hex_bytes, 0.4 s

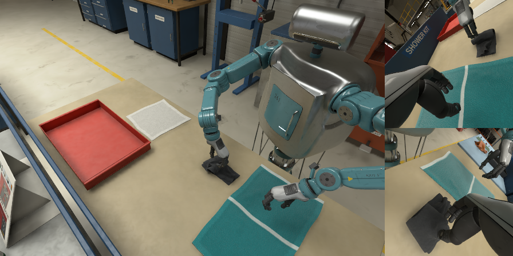R 112 773 644, -18 97 18, 66 25 -71, 30, tips 15 24 124, 21 69 125, 4 69 125. L 307 739 402, 0 100 0, 100 0 -5, 36, tips 15 -21 124, 21 -72 125, 4 -72 125. Base. Camera 1675, 0 67 74, 100 -1 0

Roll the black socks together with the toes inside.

8524F88544968117FD97A8007DC7FF80082780080382C800800800800800800800A13800800800800800800800800800800800800
